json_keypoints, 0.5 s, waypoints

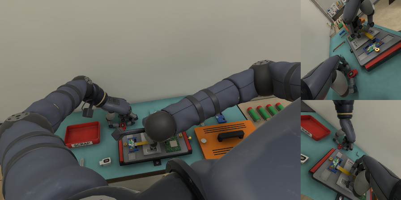R 457 58 36, 4 -1 -100, 98 -21 4, 0, tips 18 35 106, 19 54 108, 7 44 69, -10 41 62, -22 40 56. L 598 118 0, 0 0 -100, 21 98 0, 15, tips 17 -26 107, 17 -69 108, 6 -43 74, -10 -40 66, -22 -39 60. Base. Camera 19 194 608, 72 -24 -65, -36 -93 -6
{"right": {"points": [452.9, 59.3, 156.2, 447.5, 60.5, 35.9, 467.1, 56.3, 36.7], "thumb": [17.6, 35.2, 106.1], "index": [18.9, 54.4, 107.8], "middle": [6.8, 43.6, 69.0], "ring": [-9.7, 40.9, 61.6], "little": [-21.6, 40.2, 55.7]}, "left": {"points": [597.6, 118.4, 120.2, 601.4, 135.4, 0.2, 593.9, 100.8, 0.3], "thumb": [16.9, -25.7, 106.5], "index": [17.0, -69.0, 107.5], "middle": [6.3, -43.2, 73.7], "ring": [-9.9, -39.9, 66.0], "little": [-21.6, -38.6, 59.8]}, "base": [0.0, 0.0, 0.000]}

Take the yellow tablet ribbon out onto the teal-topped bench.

{"right": {"points": [452.7, 59.4, 160.5, 447.2, 60.5, 40.2, 466.8, 56.3, 41.0], "thumb": [17.7, 38.6, 104.6], "index": [19.7, 50.2, 105.7], "middle": [6.7, 43.6, 69.6], "ring": [-9.7, 41.1, 61.5], "little": [-21.4, 40.2, 55.7]}, "left": {"points": [597.9, 118.5, 124.0, 601.7, 135.6, 3.9, 594.1, 100.8, 4.0], "thumb": [17.3, -25.0, 106.5], "index": [16.8, -69.1, 107.5], "middle": [6.4, -43.2, 73.8], "ring": [-9.9, -39.9, 66.1], "little": [-21.3, -38.5, 59.2]}}
